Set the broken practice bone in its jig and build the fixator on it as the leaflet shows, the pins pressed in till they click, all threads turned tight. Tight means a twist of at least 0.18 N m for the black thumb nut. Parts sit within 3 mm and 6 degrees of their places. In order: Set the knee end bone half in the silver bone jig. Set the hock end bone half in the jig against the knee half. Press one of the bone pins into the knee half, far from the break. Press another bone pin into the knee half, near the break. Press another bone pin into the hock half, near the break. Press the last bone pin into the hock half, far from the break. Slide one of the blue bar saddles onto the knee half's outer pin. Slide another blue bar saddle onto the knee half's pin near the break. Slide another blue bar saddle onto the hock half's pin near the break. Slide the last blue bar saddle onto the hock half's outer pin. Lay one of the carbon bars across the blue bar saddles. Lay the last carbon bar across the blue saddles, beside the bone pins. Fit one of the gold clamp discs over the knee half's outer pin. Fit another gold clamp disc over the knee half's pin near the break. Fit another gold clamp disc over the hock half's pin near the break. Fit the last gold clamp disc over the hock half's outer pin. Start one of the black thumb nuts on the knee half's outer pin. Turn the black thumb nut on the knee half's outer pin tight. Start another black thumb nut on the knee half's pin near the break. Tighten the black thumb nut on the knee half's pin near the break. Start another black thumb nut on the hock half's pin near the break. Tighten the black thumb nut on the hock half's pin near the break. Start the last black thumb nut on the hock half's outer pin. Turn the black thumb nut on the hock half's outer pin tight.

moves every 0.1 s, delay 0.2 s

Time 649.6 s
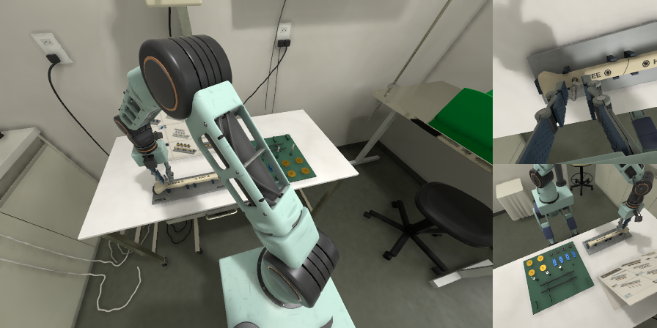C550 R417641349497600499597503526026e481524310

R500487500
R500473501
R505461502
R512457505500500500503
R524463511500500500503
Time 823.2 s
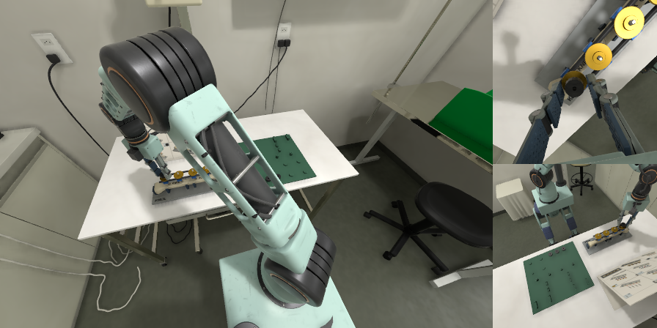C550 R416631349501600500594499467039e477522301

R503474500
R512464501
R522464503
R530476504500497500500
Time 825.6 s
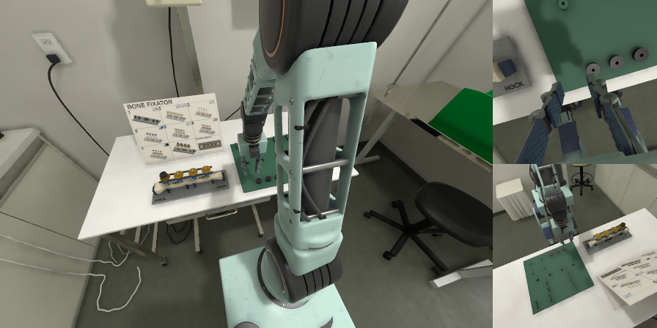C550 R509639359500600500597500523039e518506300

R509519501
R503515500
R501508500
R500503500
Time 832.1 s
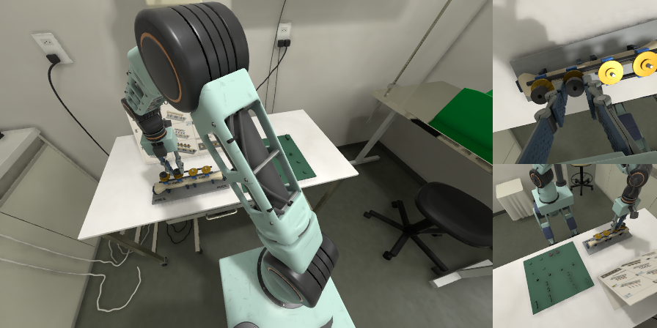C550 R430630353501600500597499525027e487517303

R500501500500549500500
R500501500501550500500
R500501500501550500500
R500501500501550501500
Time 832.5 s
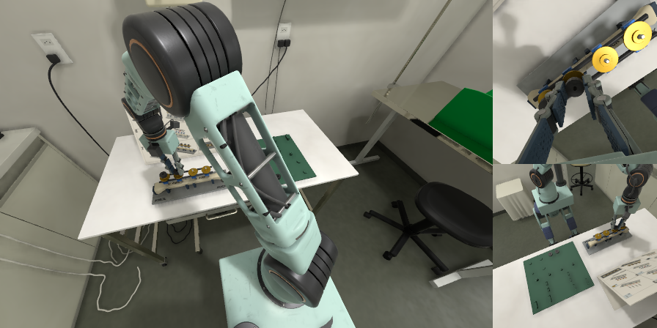C550 R430630353501600500595499467027e484517300

R500501500501550501500
R500500500501550500500
R500500500501550500500
R500501500501549500500
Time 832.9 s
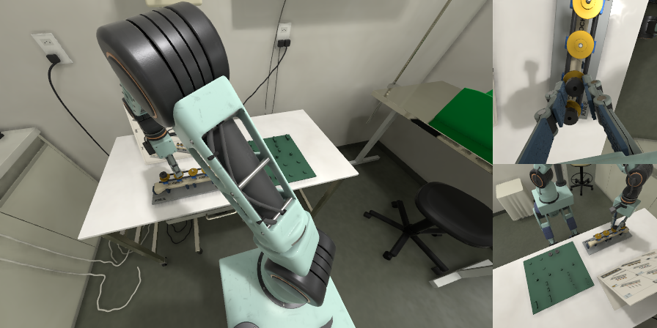C550 R430630352500600500546499411027e480517296

R500501500501549500500
R500501500501550500500
R500500500501550500500
R501500501501547499500
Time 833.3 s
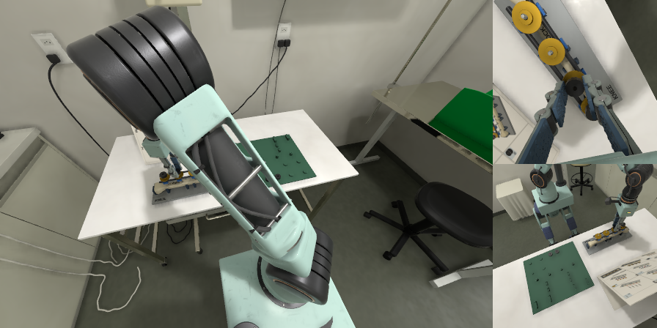C550 R430630352500600500464500407027e477518292

R500500501501529499500e488505489
R500500500501512500510
R500500500501503500509e494503493
Re494504494
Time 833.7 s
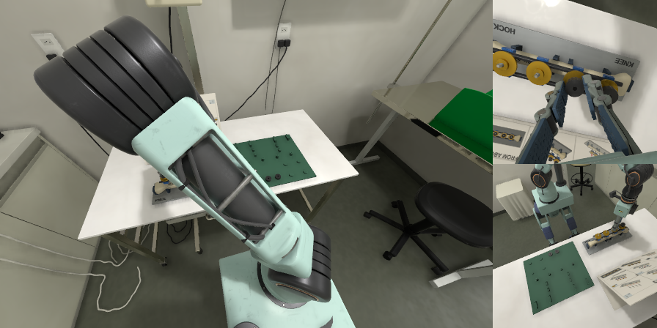C550 R430630352500600500427500431027e473520288

R499501499500500499500
R500500500
hold
hold
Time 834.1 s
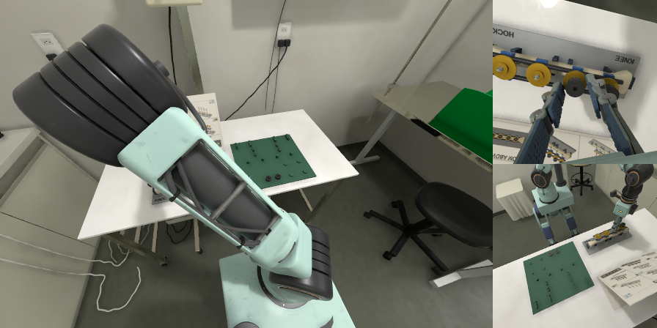C550 R430630352501600500426500433036e471521286

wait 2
R500500500500478500500
R500500500500457500500
R500500500499449500500
R500500500499448500500
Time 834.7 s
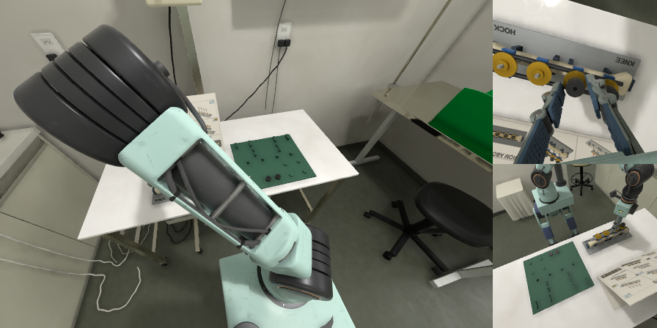C550 R430630352501600500442501418036e474520288

R500500500499448500500
R500500500499448500500
R500500500500448500500
R500500500500448500500
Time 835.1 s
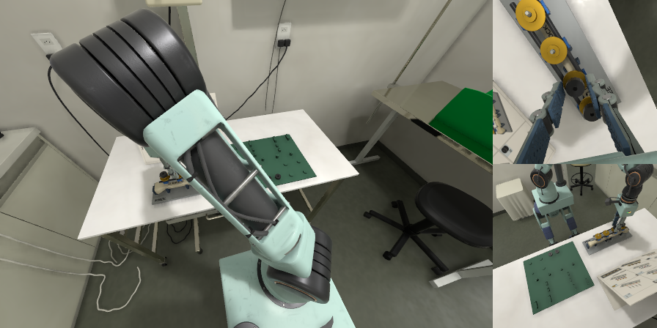C550 R430630352500600500517500401036e478518293

R500500500499448499500
R500500501499449499500
R500500500499448500500
R500500499499449500500
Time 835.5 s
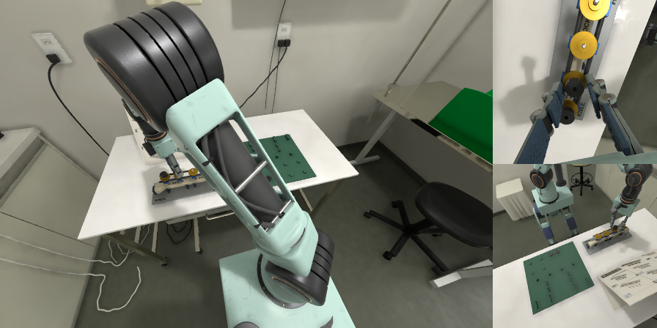C550 R430630352501600500587499451036e482517297

R500501500499448500500
R500500500499448500500
R501500500500448500500
R500500500500448500500
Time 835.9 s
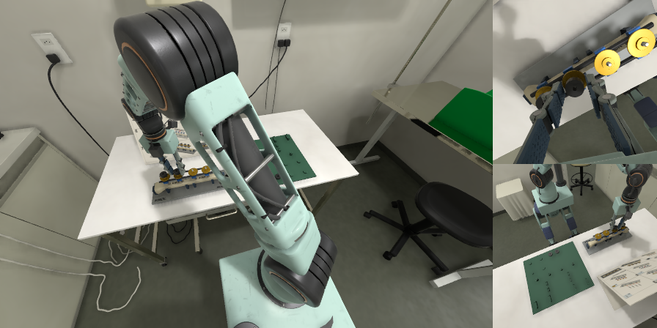C550 R430630352501600500599499517036e486517301

R500500500499449500500
R500500500499449499500
R500500500500448500500
R500500500500449500500
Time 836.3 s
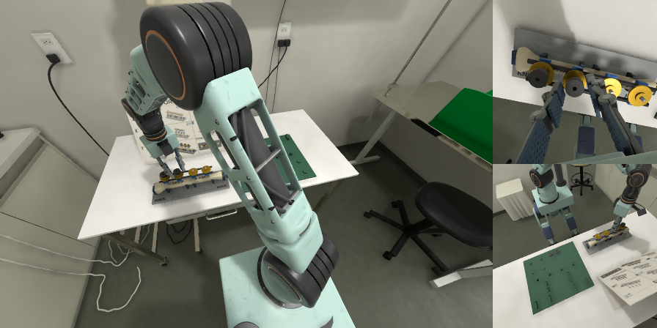C550 R430630352501600500558500581036e489517305

R500500500499448500500
R499500500499448499500
R500500501500448500500
R500500500500449500500e506501507
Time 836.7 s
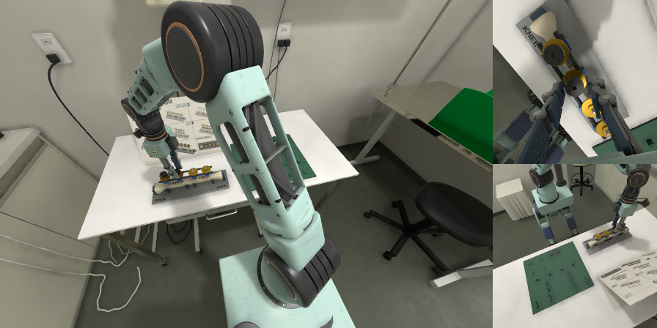C550 R430630352501600500483500599036e493518310

R501500500500448500500
R500500500499448500500
R500500500499449500500
R500500500500449500500
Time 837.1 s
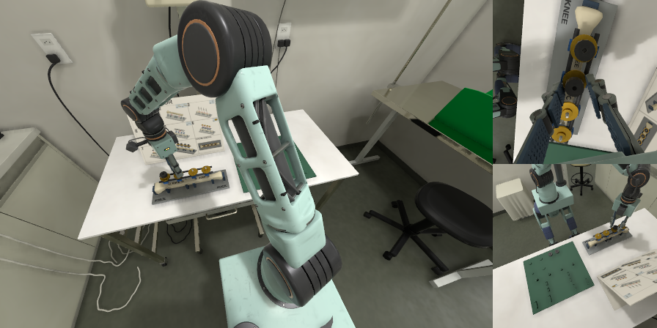C550 R430630353501600501419500558036e496518313

R500500500500448500500
R500500500500448500500
R500500500500448500500
R500500500500452500489
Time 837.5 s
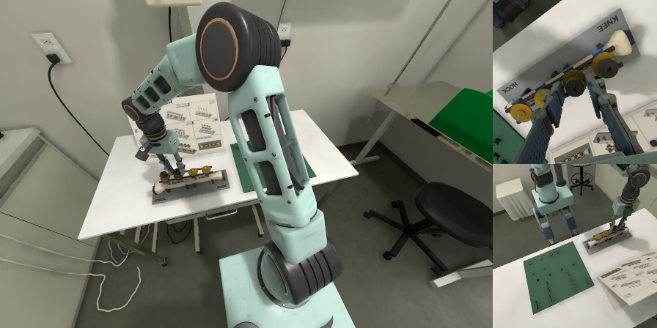C550 R430630353500600501401501484036e500520318

R500500500500470500500
R500501500500488500500
hold
hold
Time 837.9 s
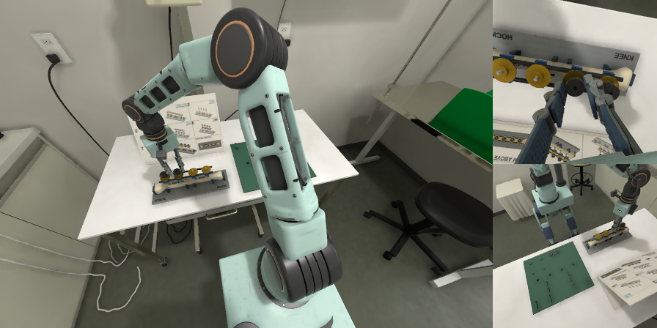C550 R430630353500600501425501433028e503522321

R500501500500522500500
R500501500500544500500
R500501500500551500500
R500501500500550500500
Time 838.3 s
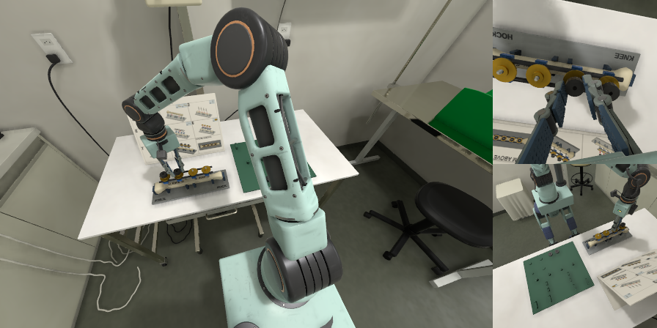C550 R430630353500600501413501450028e501521319

R500501500500538500500
R500501500500525500500
R500501500500519500500
R500501500500517500500
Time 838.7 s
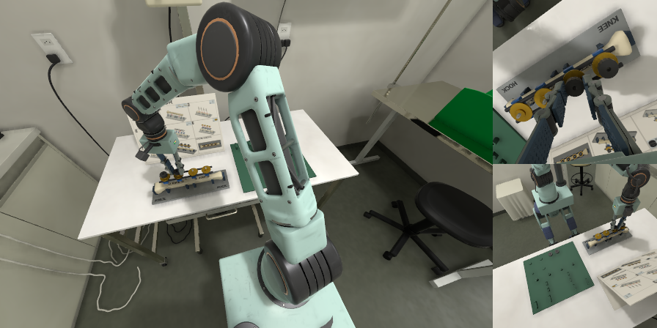C550 R430630353501600501401500512028e498519316

R500501500500517500500
R500501500500519500500
R500501500500531500500
R500501500500544500500
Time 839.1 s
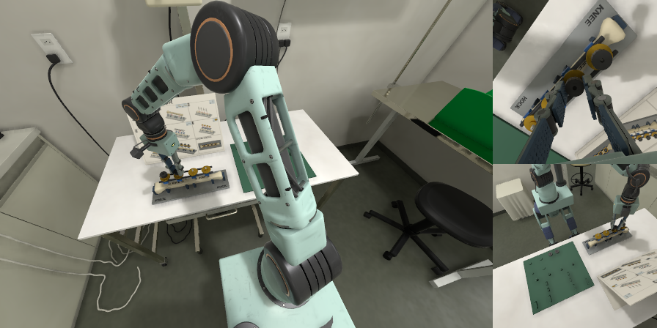C550 R430630353500600501408500538028e497518314

R500501500500551500500
R500501500500552500500
R500501500500552499500
R500501500500550499500
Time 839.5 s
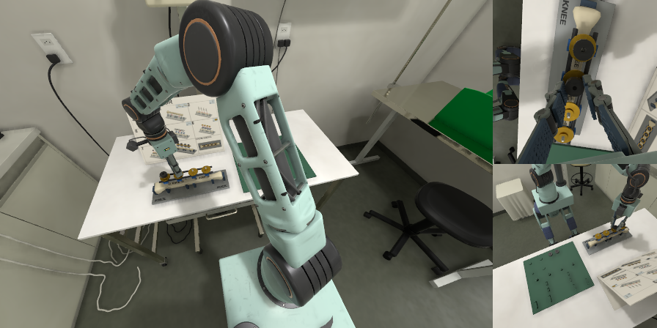C550 R430630353500600500450500587028e494517310

R500501500500538500500
R500501500501525500500
R500501500500518500500
R500501500500517500500
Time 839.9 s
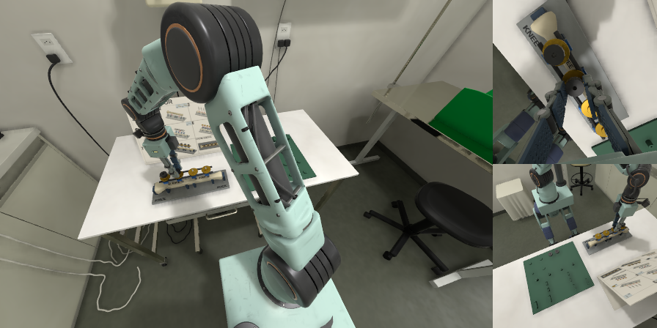C550 R430630352501600500512500599028e491517307

R500501500500517500500
R500501500500519500500
R500501500500531500500
R500501500501542500500
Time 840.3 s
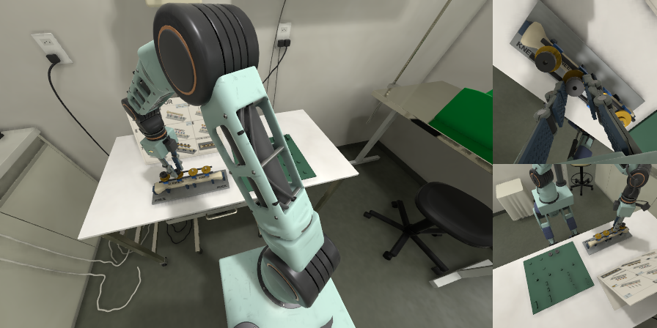C550 R430630352501600500538500593028e490517306

R500501500501536500500
R500501500500524500500
R500501500500519500500
R500501500500517500500
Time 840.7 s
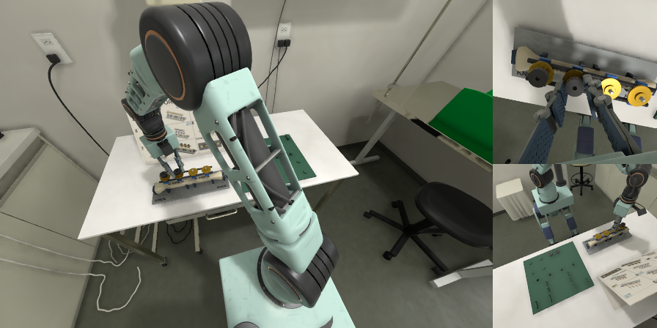C550 R430630352501600500578499562028e487517303

R500501500500517500500
R500501500500519500500
R500501500500531500500
R500501500501542500500
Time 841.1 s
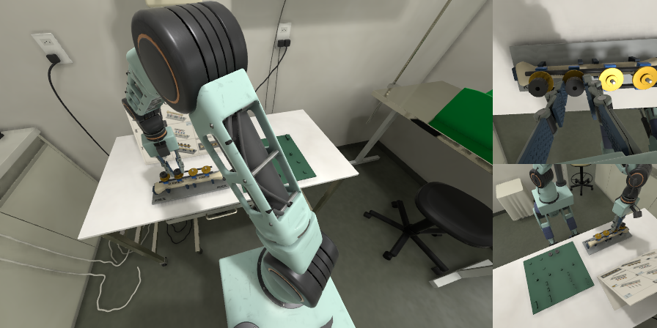C550 R430630352501600500592499539028e486517302

R500501500501536500500
R500501500500524500500
R500501500500518500500
R500501500500517500500
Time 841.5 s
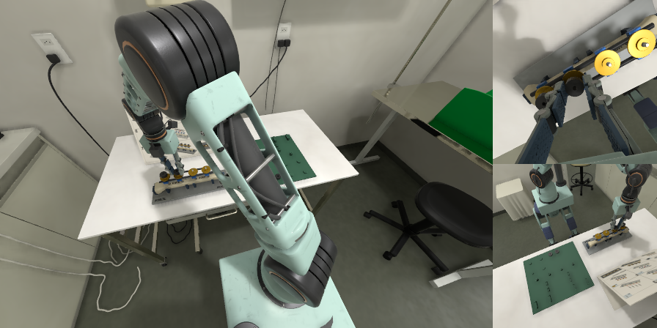C550 R430630352500600500599500489028e484517299

R500501500500517500500
R500501500500519500500
R500501500500531499500
R500501500500545500500
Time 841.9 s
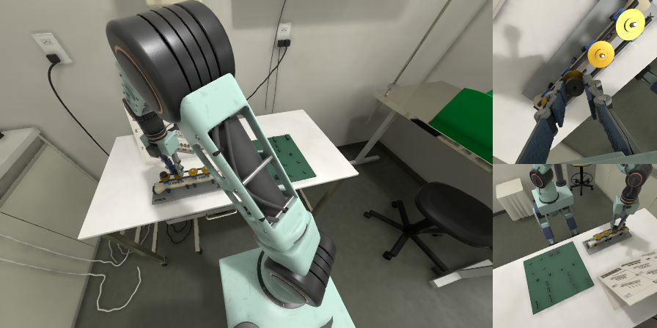C550 R430630352500600500593500463028e483517298

R500501500501551500500
R500501500501552500500
R500501500500552500500
R500501500500552500500
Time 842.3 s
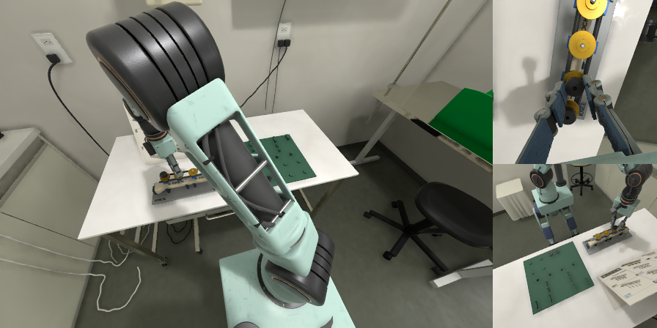C550 R430630352500600500542500409028e479518294

R500501500501552500500e487504487
R500500500501549500500
R500500500501538500500
R500500501501524500500
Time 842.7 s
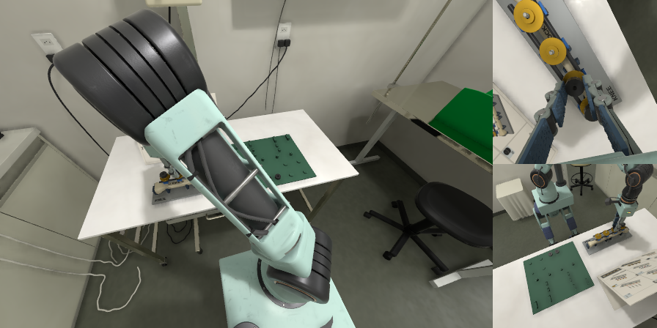C550 R430630352500600500475500403028e474519289

R500500500500518500500
R500500500500517500500
R500500500501517500500
R500500500501516500500
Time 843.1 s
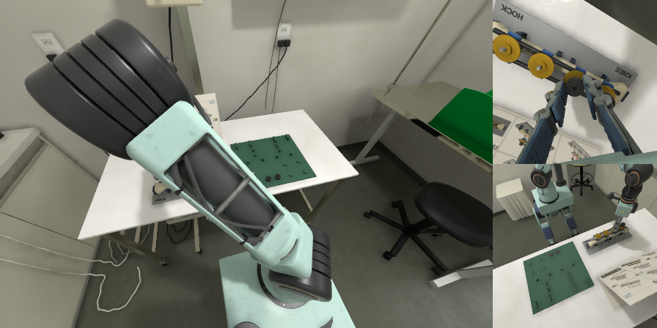C550 R430630352500600500438500421028e473520287

R500500500500510500500
R500500500500504500508
hold
R500500500500501499500
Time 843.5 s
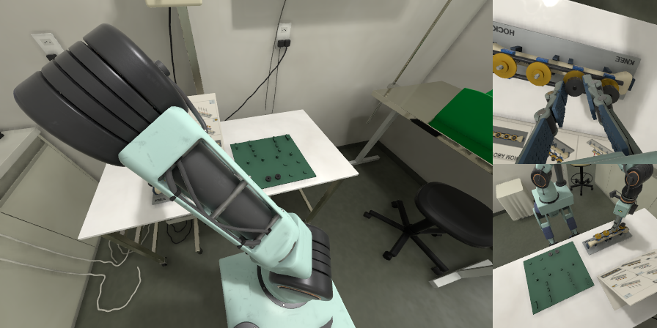C550 R430630352500600500427500432028e472520286

hold
R500501500500500500500
R500500500
hold
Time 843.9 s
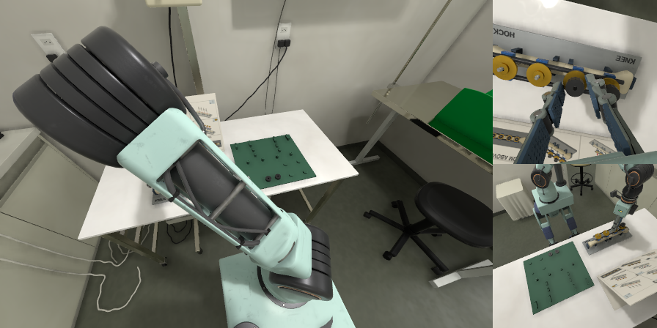C550 R430630352501600500426501433036e471521286

R500500500500496500500
R500500500500478500500
R500500500499459500500
R500500501499450500500
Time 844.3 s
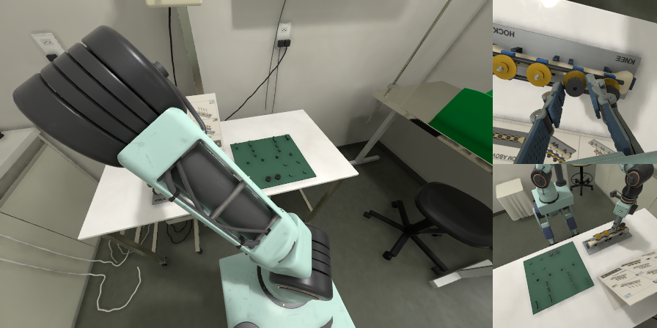C550 R430630352501600500430501428036e472520287

R500500501499449500500
R500500500500449500500
R500500500500448500500
R500500499499448499500
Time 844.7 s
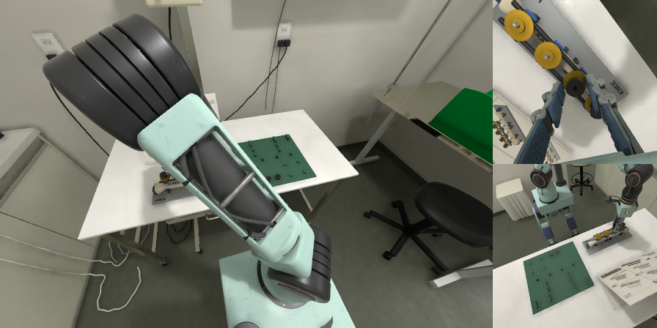C550 R430630352500600500497500400036e477518292

R500500500499448499500
R500500500499448500500
R500500500499448500500
R500500500499448500500
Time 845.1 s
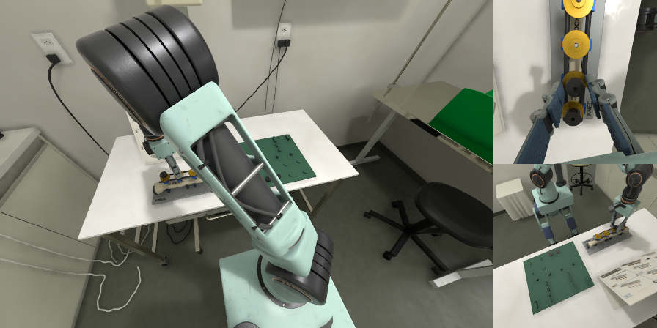C550 R430630352501600500569499427036e481517296

R500500500499448500500
R500500500499449500500
R500500500500448500500
R500500500500448500500
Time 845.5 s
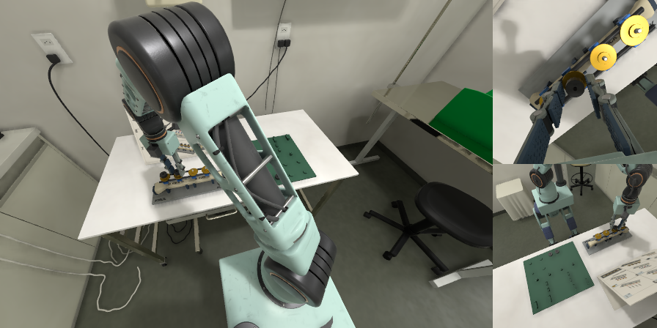C550 R430630352501600500600499507036e485517300

R500500500499448500500
R500500500499448499500
R500500500500448500500
R500500500499448500500
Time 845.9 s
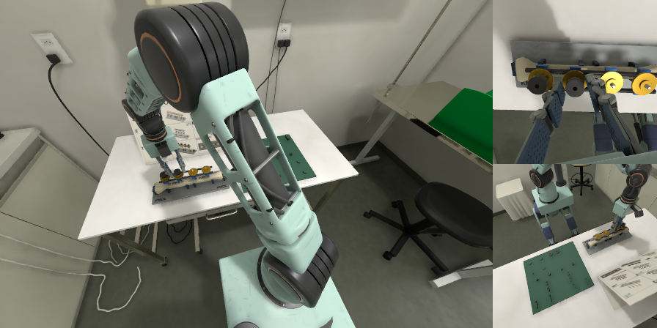C550 R430630352501600500573499568036e488517304

R500500500499449500500
R499501500500449500500e505501506
R500501500500448500500
R500500500500448499500
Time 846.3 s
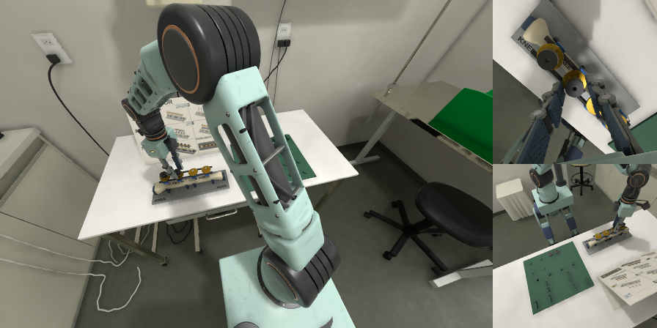C550 R430630352501600500503500600036e492517308

R501500500499449499500
R500500500499448500500
R500500500499448500500
R500500500500448500500
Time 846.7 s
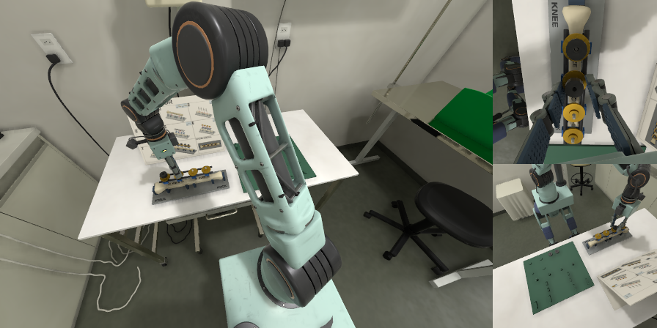C550 R430630352501600500432501573036e495518312

R500500500500448500500
R500500500499449500500
R500500500499448500500
R500500500500448500500
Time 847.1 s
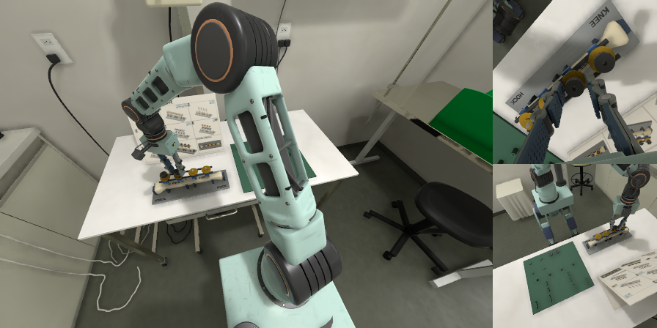C550 R430630353501600501400501504036e499520317

R500500500500452500489
R500500500500470500500
R500500500500489500500
R500500500500498500500
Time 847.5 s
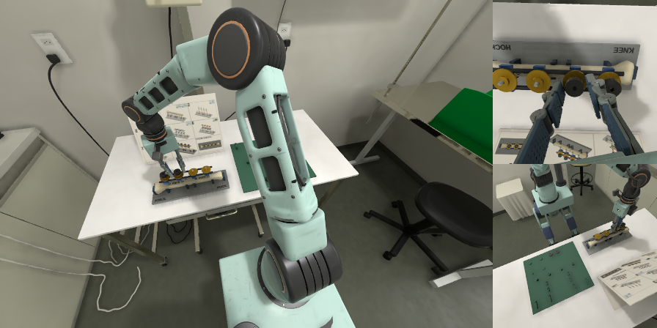C550 R430630353501600501423501436030e502522322

R500500500
hold
hold
R500500500500522500500
R500500500500543500500
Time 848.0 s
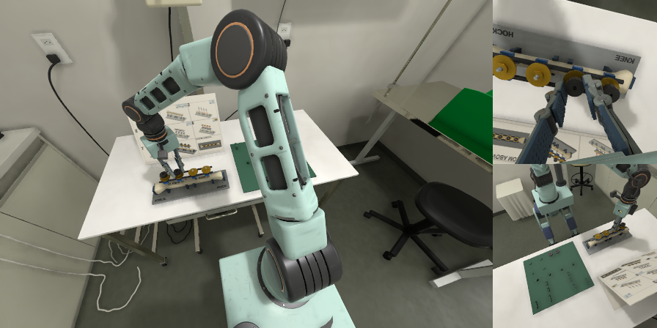C550 R430630353501600501426501433027e503522322

R500500500500551500500
R500500500500550500500
R500500500501538500500
R500500500501524500500
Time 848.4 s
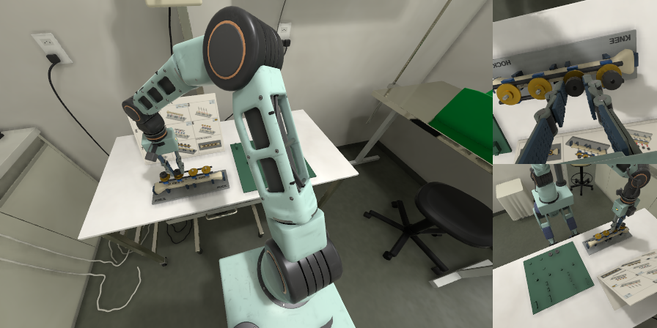C550 R430630353501600500401501487027e499520317

R500500500500518500500
R500500500500517500500
R500500500500517500500
R501500500500519500500
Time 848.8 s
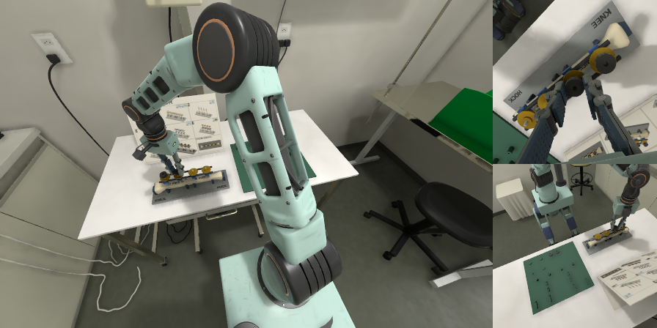C550 R430630352501600500403501525027e497519315

R501500500500531500500
R501500500501542500500
R500500500501536500500
R500500500500525500500
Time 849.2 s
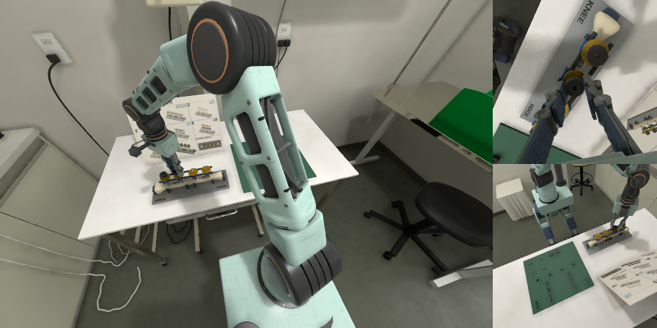C550 R430630353501600500421500561027e496518312

R500500500500519500500
R500500500500517500500
R500500500500517500500
R500500500500519500500
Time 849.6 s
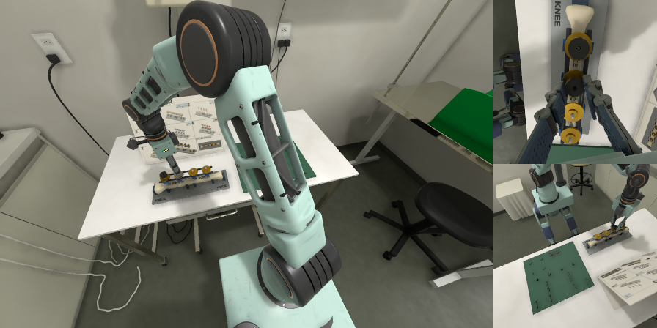C550 R430630352501600501450500586027e494518310

R500500500500531500500
R500500500500544500500
R500500500501550500500
R500500500501552500500
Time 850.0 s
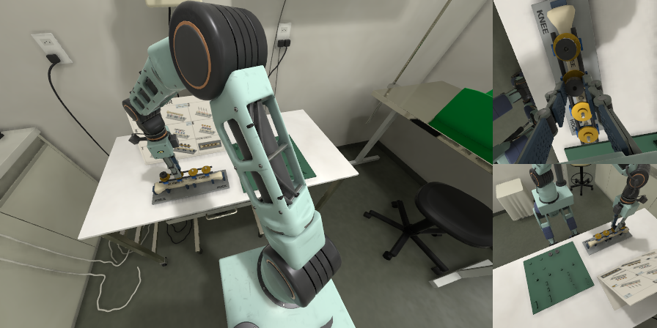C550 R430630352501600500487500599027e492517308

R500500500501553500500
R500500500500553500500
R500500500500552500500
R499500500501549500500
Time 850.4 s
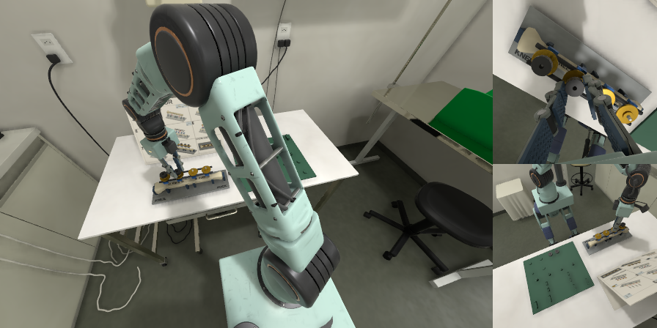C550 R430630352501600500561500579027e488517304

R499500500501538500500
R500500500501525500500
R500500500500518500500
R500500500500517500500
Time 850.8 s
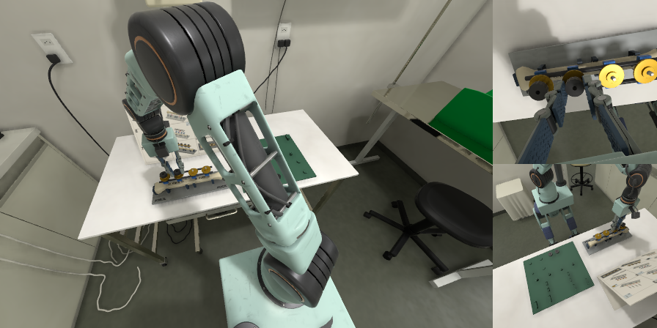C550 R430630352501600500597499524027e486517301

R500500500500516500500
R500500500501519500500
R500500500501531500500
R500500500500545500500
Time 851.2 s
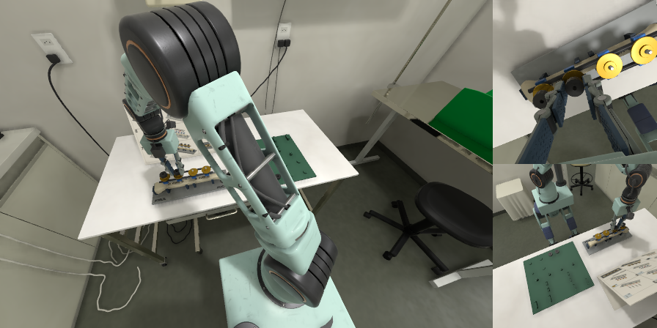C550 R430630352500600500600500502027e484517300

R500500500500551500500
R500500500501551500500
R500500500501552500500
R500500501500549500500
